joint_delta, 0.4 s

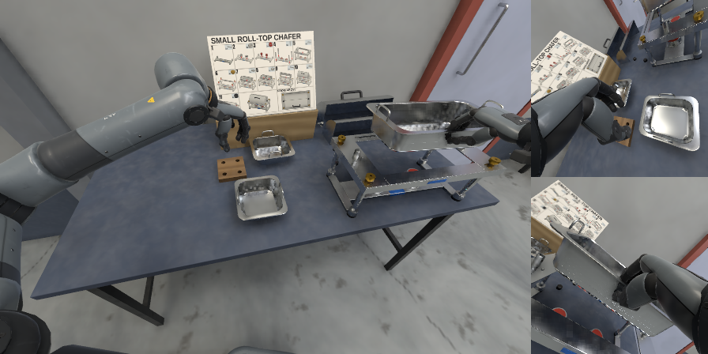R joints 13 56 13 104 70 -54 -9, 643 -426 284, 48 17 -86, 82 26 51, 0, tips 18 41 123, 24 56 124, 6 55 124, -13 56 121. L joints 52 65 -38 118 68 -72 28, 590 150 259, 0 2 -100, -86 51 1, 39, tips 17 -19 123, 26 -75 125, 6 -75 124, -13 -40 66. Torso joints 627. Base. Camera 132 8 603, 69 8 -71, 12 -99 0

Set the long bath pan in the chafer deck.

R477480504489503530464501t504522491i499483492m500489493r500498499 L499501501502500500501501t500500500i500500500r500500500 B500500500
